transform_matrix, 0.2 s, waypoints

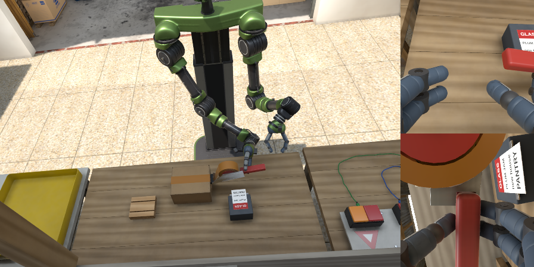R 603 131 952, 96 -24 -13, -11 8 -99, 16, tips 0 -17 144, 12 17 146, -12 14 146. L 540 297 1024, 72 -6 -69, -8 -100 0, 40, tips 0 29 145, 12 -28 147, -12 -28 147. Base. Camera 1436 31 2273, -64 -8 -76, 1 99 -12
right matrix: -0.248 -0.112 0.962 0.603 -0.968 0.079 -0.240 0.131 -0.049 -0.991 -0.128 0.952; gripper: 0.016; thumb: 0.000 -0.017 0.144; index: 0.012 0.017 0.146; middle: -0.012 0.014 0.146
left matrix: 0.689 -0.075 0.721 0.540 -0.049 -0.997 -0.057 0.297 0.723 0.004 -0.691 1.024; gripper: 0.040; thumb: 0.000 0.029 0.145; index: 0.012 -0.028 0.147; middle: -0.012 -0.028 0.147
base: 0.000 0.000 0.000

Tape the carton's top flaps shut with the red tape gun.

right matrix: -0.238 -0.107 0.965 0.603 -0.971 0.014 -0.238 0.129 0.012 -0.994 -0.107 0.951; gripper: 0.001; thumb: 0.000 0.005 0.133; index: 0.012 -0.005 0.136; middle: -0.012 -0.005 0.137
